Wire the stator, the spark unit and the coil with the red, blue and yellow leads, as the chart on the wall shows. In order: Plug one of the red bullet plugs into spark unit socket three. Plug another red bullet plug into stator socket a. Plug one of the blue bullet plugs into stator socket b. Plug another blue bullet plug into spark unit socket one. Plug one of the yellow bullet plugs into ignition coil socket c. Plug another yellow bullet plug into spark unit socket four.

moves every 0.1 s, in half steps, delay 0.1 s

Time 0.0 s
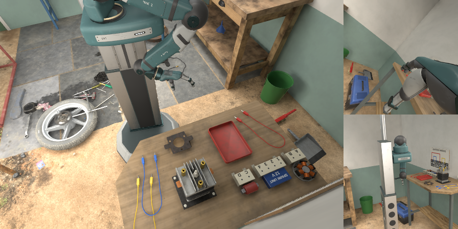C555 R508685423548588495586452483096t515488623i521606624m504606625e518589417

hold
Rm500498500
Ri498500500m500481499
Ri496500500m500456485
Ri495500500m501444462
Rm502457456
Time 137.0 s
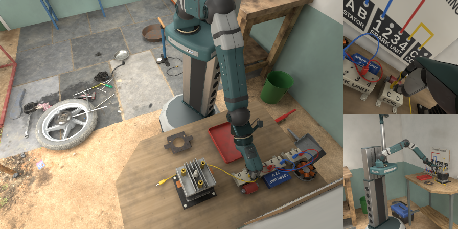C555 R569684306512597480518478404005t515532625i515561625m506544574e537579406

hold
R500500500i500499500
Rt500505500i500496500
R502500500t500505500
Rt500505500i500495500
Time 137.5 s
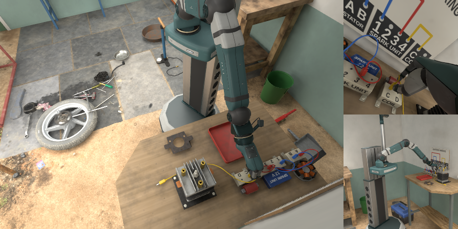C555 R569683306512597480518478404003t515533625i515561625m506543574e537579406

R502502500t500505500i500495500
Rt500505500i500495500
R500500500t500500499i501495500
Rt501504499i501496499
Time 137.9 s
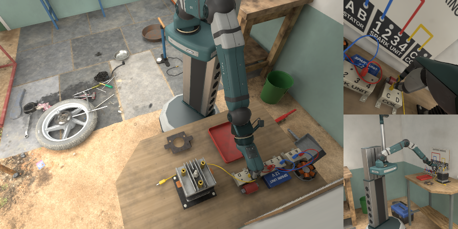C555 R570683306512597480518478404000t515539625i516556626m506543574e537579406

Rt501509497i502491497m500500498
Rt501514496i502488495m500500497
Rt501514495i502487495m500500497
Rt501513496m500500497
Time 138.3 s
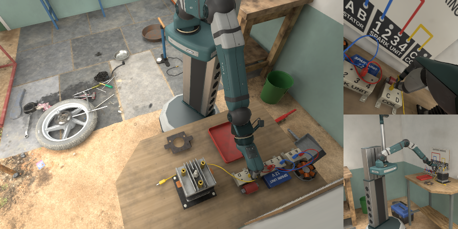C555 R570683306512597480518478404000t515539625i517554626m506544573e537579406

Rm500500497
Rm500500497
R500504500m500500497
R500510500
R500516502m500500497
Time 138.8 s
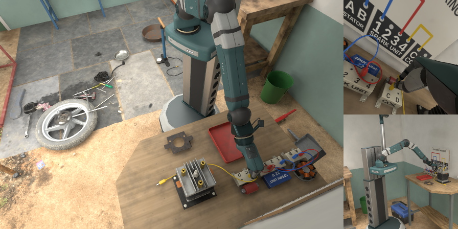C555 R570683306512597480518478404000t515540625i516555626m506544568e537579406

R498520502
R498526504m500500497
R498532504
R498538504
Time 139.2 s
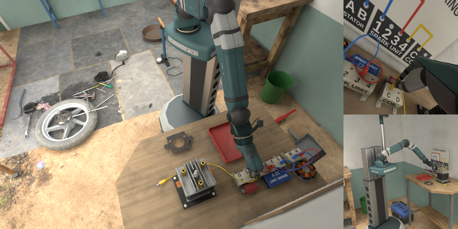C555 R570684306512597479518477404000t515541624i516556626m506544565e537580406

R500536502m500501498
R500540502
R500538502
hold
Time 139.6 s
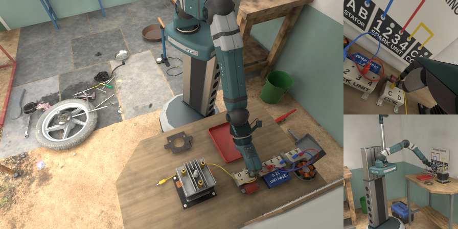C555 R569685307513597479517477404000t515544623i516557627m506545563e537581405

hold
R502514496
R503496492
R503490492
R502490496
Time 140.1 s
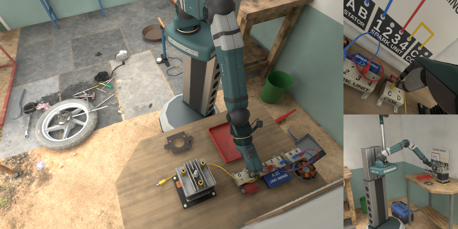C555 R569685306512597480518478404000t515542624i516556626m506545562e537580406

R502490498
R502492498
hold
hold
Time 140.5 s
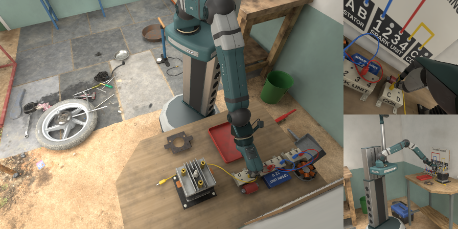C555 R570684306512597481518479404000t514541625i516555626m506545562e537580406

R502496498t502510496i502489496m500500501
R502500498t501502498i500497498m500500504
Rt501493499i499506499m500499509
R502498500t501491500i499509500m500499506
Rt501491500i499509500
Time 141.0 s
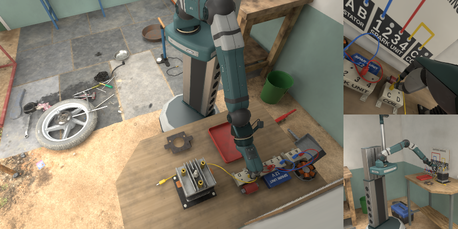C555 R570684306512597480518479404000t514538624i516555625m506544566e537580406

Rm500500502
Rt500498500i499502500m500500502
Rm500500502
R496496500t500497500i500503500m500500502
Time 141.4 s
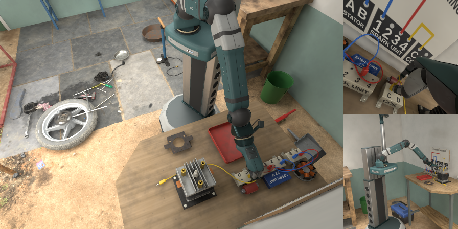C555 R570684306512597480518478404008t515530624i516563625m506544571e537580406

R482484497500502500500m500500502
R468470496500506500500m500500502
R456454507500506500500
R454446525500506500500
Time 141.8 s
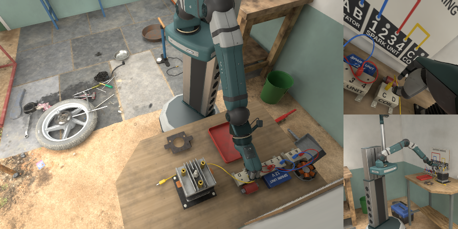C555 R567682305512597480517478404012t515528624i516566625m506544573e535577406

R460462565500502502500
R468486600
R473502614502498504500
R469508614502496506500
